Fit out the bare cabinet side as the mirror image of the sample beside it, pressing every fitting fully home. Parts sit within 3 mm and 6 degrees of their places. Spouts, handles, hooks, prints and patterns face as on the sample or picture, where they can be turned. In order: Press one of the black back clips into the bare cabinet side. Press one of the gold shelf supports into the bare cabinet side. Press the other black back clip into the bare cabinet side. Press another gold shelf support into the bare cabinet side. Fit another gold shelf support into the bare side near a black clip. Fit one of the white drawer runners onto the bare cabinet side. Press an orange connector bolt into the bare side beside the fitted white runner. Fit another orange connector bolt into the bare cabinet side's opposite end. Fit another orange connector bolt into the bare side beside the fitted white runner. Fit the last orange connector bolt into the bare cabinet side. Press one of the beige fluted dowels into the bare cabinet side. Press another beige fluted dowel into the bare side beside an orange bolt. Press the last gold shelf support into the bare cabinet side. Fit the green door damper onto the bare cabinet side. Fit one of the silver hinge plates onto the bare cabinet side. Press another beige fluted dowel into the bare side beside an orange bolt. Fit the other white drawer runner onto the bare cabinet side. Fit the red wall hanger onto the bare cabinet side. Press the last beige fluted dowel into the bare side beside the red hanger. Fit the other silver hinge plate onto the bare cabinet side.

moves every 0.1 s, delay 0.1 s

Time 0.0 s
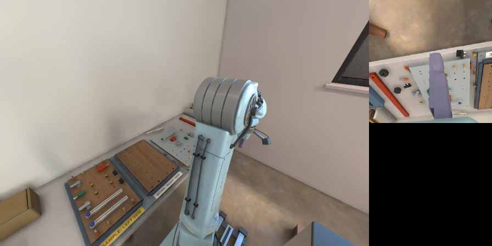C532 R571611366500600499434499425072e522529308 E451532

hold
B500496498
B500487493
B500474487
B500462480
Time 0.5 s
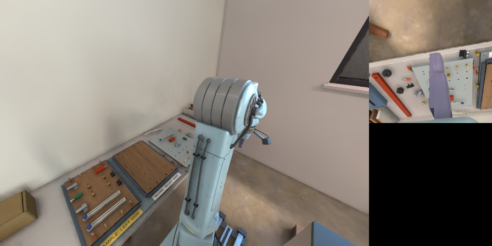C532 R571611366500600499434499424072e521529306 E451532

B501452475
B502445471
B503440469
B505438467
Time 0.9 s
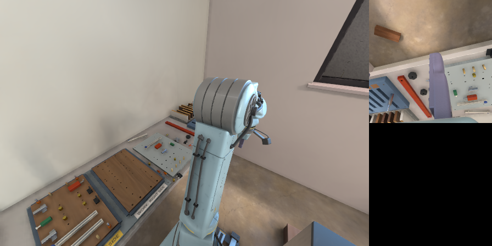C532 R571611366500600499434499425072e522529308 E451532

B506440468
B507445471
B507452475
B506462479
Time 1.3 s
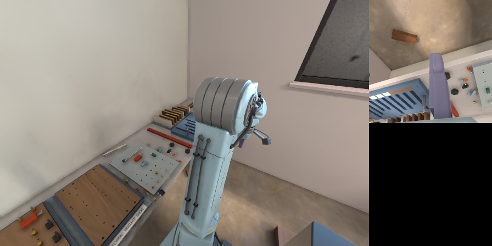C533 R571611366500600499434499424072e522529307 E451532

B506473485
B504485492
hold
hold
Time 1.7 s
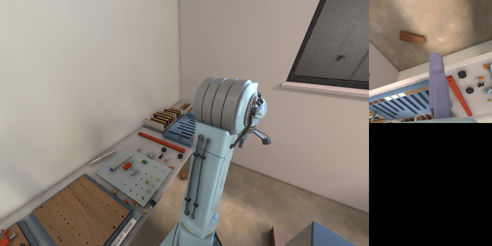C532 R571611366500600499434499424072e522529308 E451532

hold
hold
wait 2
E506502
E528509
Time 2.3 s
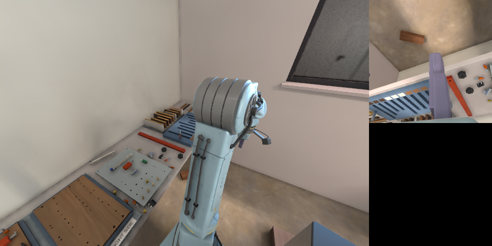C532 R571611366500600499434499425072e522529308 E451532

E560520
E594532
E619541
E631545
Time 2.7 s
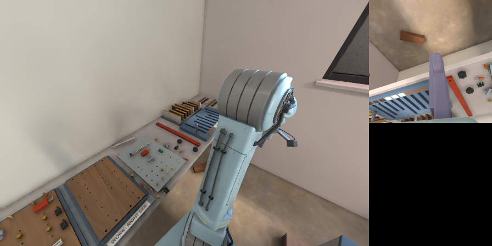C538 R605609343499600499417499445072e543527300 E467538

E625542
E604535
E571524
hold
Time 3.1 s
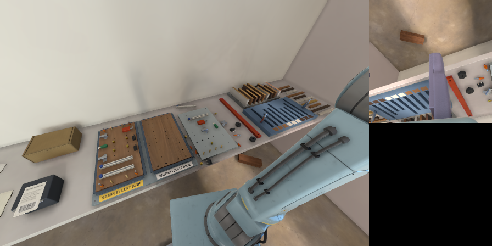C548 R650605275499600500400499496072e575523271 E498548

hold
hold
hold
hold
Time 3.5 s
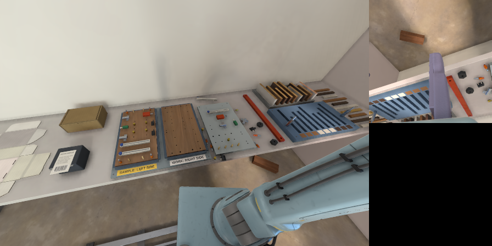C549 R653604267499600500400499502072e577522267 E502549

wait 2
R499498501
R496495503500499500500
R485492513499496499500
R473492524497492498500
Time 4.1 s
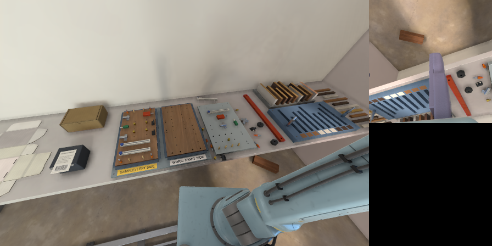C549 R650603269500600499400500499072e573521266 E502549

R461494534496489497500
R455498540496487497500
R451502543496487497500
R452506543495487497500
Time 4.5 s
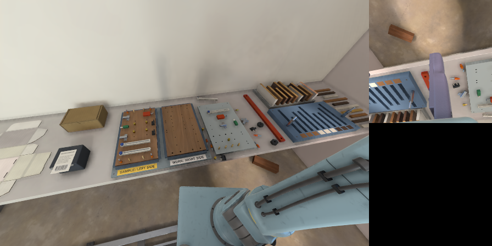C549 R631601286505600493402504481072e558519261 E502549

R452509542495488498500
R452511542495488498500
R453514541495487498500
R453518542495487498500
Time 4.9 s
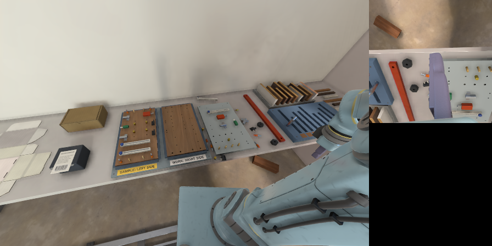C549 R610606304511598487408505462072e552519260 E502549

R454523541495487499500
R456528539494488499500
R459534537494488499500
R463539534495488499500
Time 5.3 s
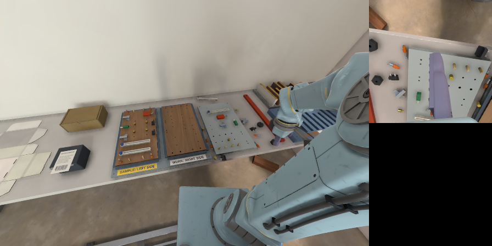C549 R591618321517597481417503445072e556519270 E502549

R469543528495490500500
R476543522496492500500
R484535515497495500500
R491523508499497500500
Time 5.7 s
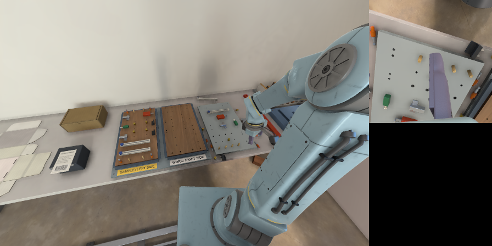C550 R580635330520595476424500435072e561524290 E502549

R496512503
hold
hold
hold
R501497500500501500472
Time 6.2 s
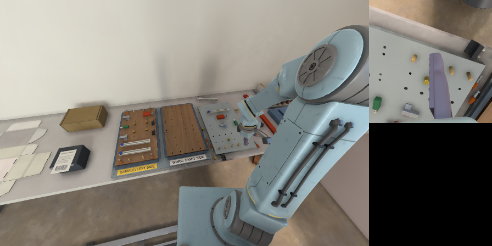C549 R578638331520595477425500434072e562525293 E502549

R502495502500503499500
R505493506502513497500
R509493511503524494500
R513494516504532491500
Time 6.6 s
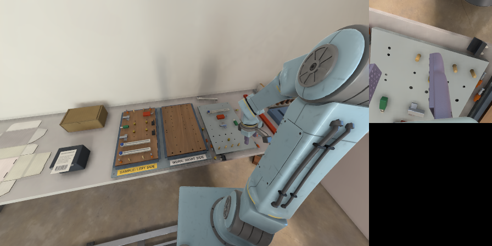C549 R580636333520595476417504445044e562525293 E502549

R516496520504535490500
R518497523504536489500
R518499523504536489500
R518501523505536488500
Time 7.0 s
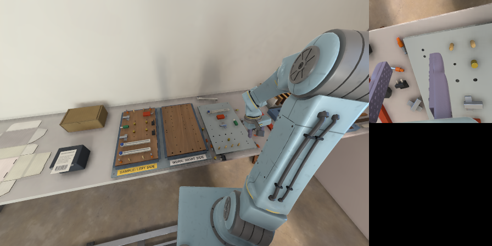C549 R587634342521593470402520495044e563529302 E502549

R519502523505537488500
R518503523504536487500
R518503523504536486500e505516525
R518504523505535486500
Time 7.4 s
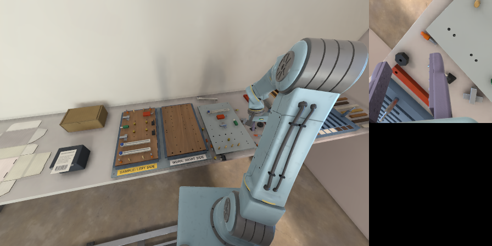C549 R596635353521591464425539553044e565535313 E502549

R518505522505535486500
R517507523505535485500
R517508523505535484500
R518509521505535484500
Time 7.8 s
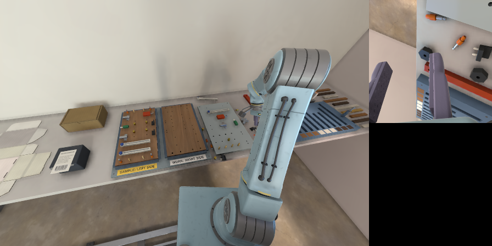C549 R603638362522589460466546582044e565544324 E502549

R517510521505535484500
R517512521505534483500
R516513521505534483500
R516515520504533482500
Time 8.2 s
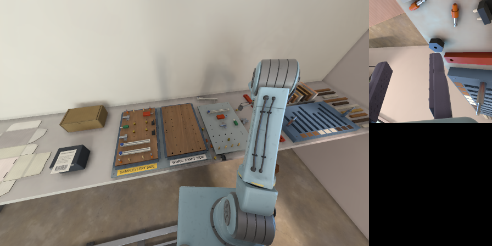C549 R610643371522586455524540588044e565555336 E502549

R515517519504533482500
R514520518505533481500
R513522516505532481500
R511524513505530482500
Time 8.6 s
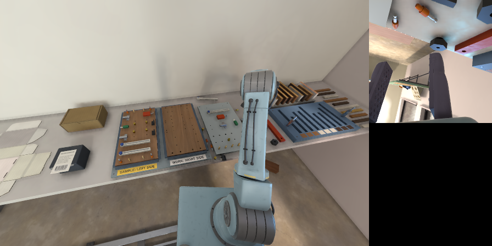C549 R617650380522583449572521566044e564571347 E502549

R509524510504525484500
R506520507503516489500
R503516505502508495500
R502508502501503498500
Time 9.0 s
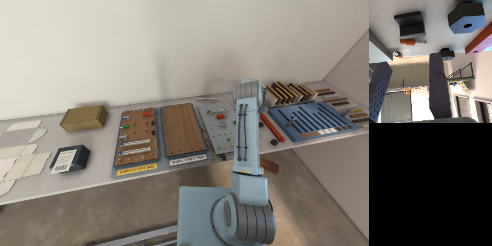C549 R620661384522582447592501539044e565582352 E502549

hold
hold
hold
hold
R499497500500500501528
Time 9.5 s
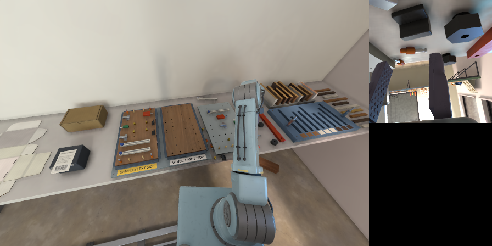C549 R620661384522582447592500538044e565582352 E502549

R498492501502500501500
R493486504509500503500
R484481508515500506500
R471483514522501509500
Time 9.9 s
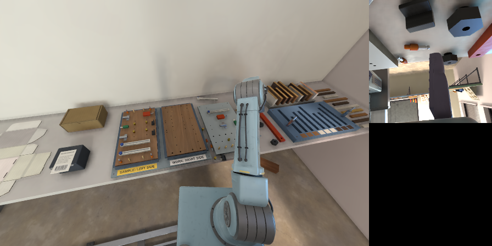C549 R617656386518588457592500538072e564574349 E502549

R461488519526501510500e495455474
R460493519525501510500
R465497517521501509500
R474501513515501506500
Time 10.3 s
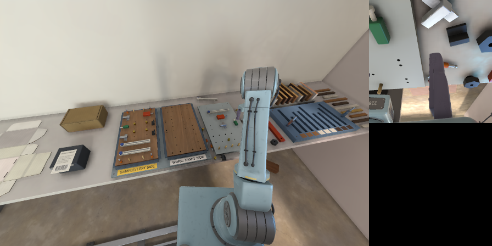C549 R601653394503599491593500536072e562558339 E502549

R484501508510500504500
R493501504
hold
hold
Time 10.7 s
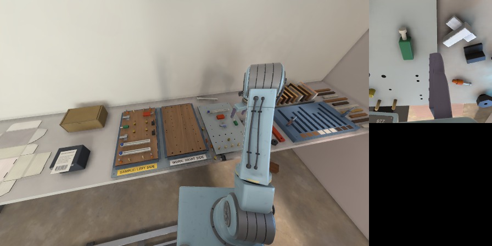C549 R596653396500600499593500536072e562556337 E502549

hold
R501497499499500500472
R503495499498500499500
R512492498492499496500
R524492496485498493500
